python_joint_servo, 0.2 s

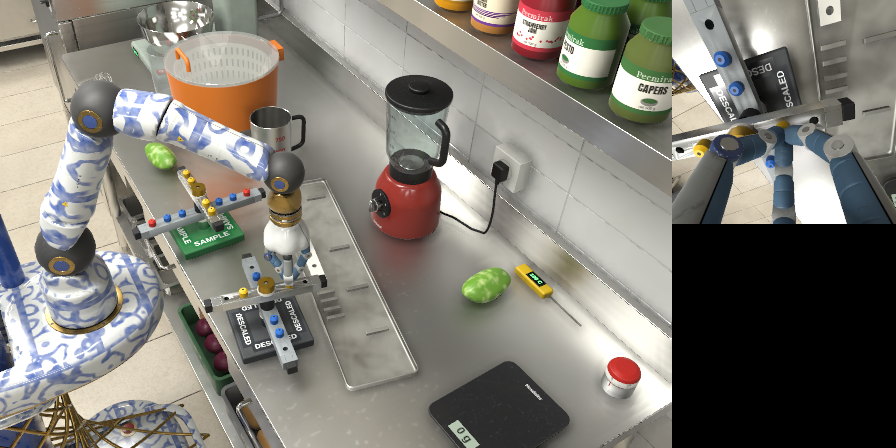R joints 21 17 -15 98 4 66 18, 428 -244 147, 1 -1 -100, 57 -82 1, 0, tips 0 -7 146, 7 4 146, -8 4 145. Torso joints 523. Base. Camera 27 -1113 1107, 38 65 -65, 87 -49 2
arm.servo_j([0.368, 0.293, -0.263, 1.703, 0.076, 1.147, 0.318])
arm.gripper.move(0.000)
arm.move_thumb(0.000, -0.007, 0.146)
arm.move_index(0.007, 0.004, 0.146)
arm.move_middle(-0.008, 0.004, 0.145)
torso.move(0.523)
base.move(0.000, 0.000, 0.000)

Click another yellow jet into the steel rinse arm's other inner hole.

arm.servo_j([0.372, 0.313, -0.261, 1.718, 0.084, 1.122, 0.311])
arm.move_thumb(0.000, -0.003, 0.144)
arm.move_index(-0.001, -0.001, 0.142)
arm.move_middle(-0.001, 0.000, 0.142)
torso.move(0.522)
